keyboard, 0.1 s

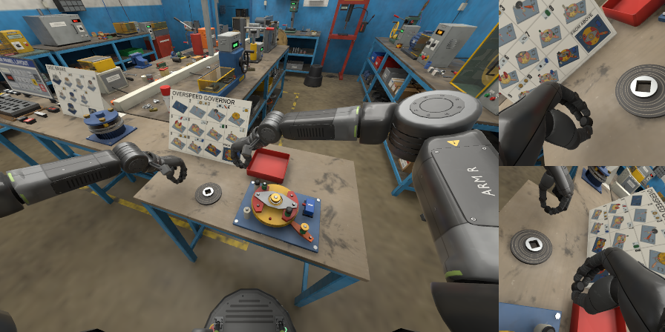R -28 449 455, 0 100 1, -82 0 57, 13, tips 15 33 124, 24 61 125, 6 61 125, -10 42 57, -22 42 51. L -284 518 442, 0 100 -1, -41 0 -91, 13, tips 15 -31 124, 24 -59 125, 6 -60 125, -10 -42 56, -22 -41 51. Base. Head 0 45. Camera 577, 0 71 70, 100 0 0

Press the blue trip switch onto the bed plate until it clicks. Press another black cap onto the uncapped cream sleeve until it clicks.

R> d5 r3 s4 x13 ring -1 1 -1 L> d25 r4 s13 q3 x13
